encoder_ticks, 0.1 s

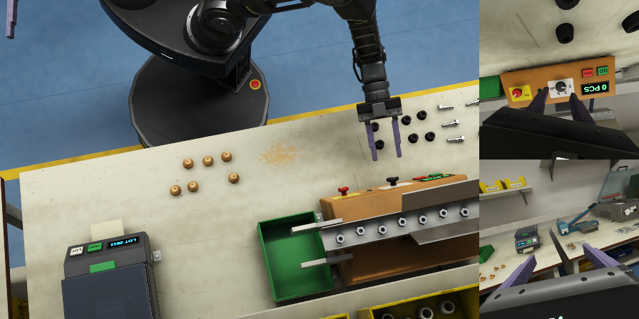R joints 31 -15 -10 143 80 54 39, 449 -260 281, 81 51 -28, 54 -84 4, 110. L joints 109 23 0 118 108 69 1, 108 726 102, 69 64 -34, -55 76 34, 50. Torso joints 543. Camera 704 634 1337, -28 -17 -94, -54 84 1
2400,1873,1931,3680,2953,2666,2488,110,3290,2313,2044,3390,3280,2835,2058,50,543

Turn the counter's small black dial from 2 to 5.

2400,1873,1931,3680,2953,2666,2488,110,3288,2310,2046,3394,3294,2824,2071,50,543
